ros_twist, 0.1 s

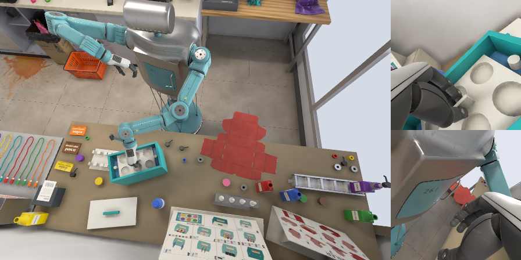R 250 -120 402, 1 0 -100, -31 95 0, 42, tips 15 19 124, 21 75 125, 4 76 125. L 654 75 203, 2 -3 -100, -83 -56 0, 1, tips 15 -39 124, 21 -55 125, 5 -54 125. Base. Camera 730 480 1205, -35 -15 -93, -37 93 -1

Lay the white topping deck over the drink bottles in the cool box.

right_twist: {linear: {x: 0.000, y: 0.000, z: 0.000}, angular: {x: 0.00, y: 0.00, z: 0.00}}
right_gripper: {position: 0.042}
right_thumb: {thumb_x: 0.000, thumb_y: 0.000, thumb_z: 0.000}
right_index: {index_x: 0.000, index_y: 0.000, index_z: 0.000}
right_middle: {middle_x: 0.000, middle_y: 0.000, middle_z: 0.000}
left_twist: {linear: {x: 0.005, y: -0.010, z: -0.018}, angular: {x: 0.04, y: 0.05, z: 0.00}}
left_gripper: {position: 0.000}
left_thumb: {thumb_x: 0.000, thumb_y: 0.000, thumb_z: 0.000}
left_index: {index_x: 0.000, index_y: 0.000, index_z: 0.000}
left_middle: {middle_x: 0.000, middle_y: 0.000, middle_z: 0.000}
cmd_vel: {linear: {x: 0.000, y: 0.000}, angular: {z: 0.00}}
